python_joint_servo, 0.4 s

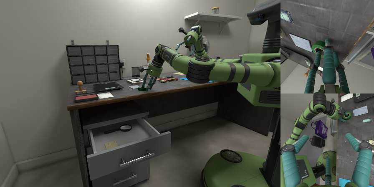R joints 84 44 -29 103 -71 90 -2, 448 -111 508, 27 79 -55, 94 -34 -3, 102. L joints 93 18 -74 70 70 -88 -49, 646 71 289, 42 -7 -91, -89 14 -42, 42. Torso joints 428. Camera 385 865 483, 35 -90 -27, -94 -35 -3
right.servo_j([1.474, 0.766, -0.499, 1.805, -1.240, 1.577, -0.027])
right.gripper.move(0.102)
left.servo_j([1.621, 0.314, -1.296, 1.228, 1.223, -1.534, -0.856])
left.gripper.move(0.042)
torso.move(0.428)

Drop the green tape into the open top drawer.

right.servo_j([1.474, 0.765, -0.500, 1.803, -1.241, 1.577, -0.028])
left.servo_j([1.622, 0.312, -1.296, 1.221, 1.222, -1.532, -0.861])
left.gripper.move(0.000)
